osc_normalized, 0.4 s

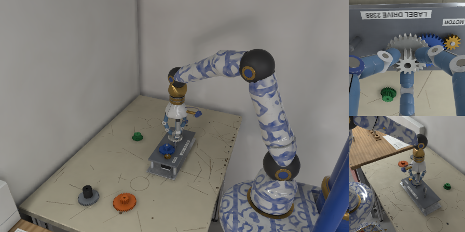R 440 -193 133, 0 -1 -100, 65 76 -1, 21, tips 0 -17 146, 17 10 146, -16 10 146. Base. Camera 293 730 785, 14 -84 -52, -98 -19 4

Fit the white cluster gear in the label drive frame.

[0.002, 0.003, -0.055, -0.003, -0.006, 0.007, 0.91, 0.000, 0.000, 0.000, 0.000, 0.000, 0.000, 0.000, 0.000, 0.000, 0.000, 0.000, 0.000]
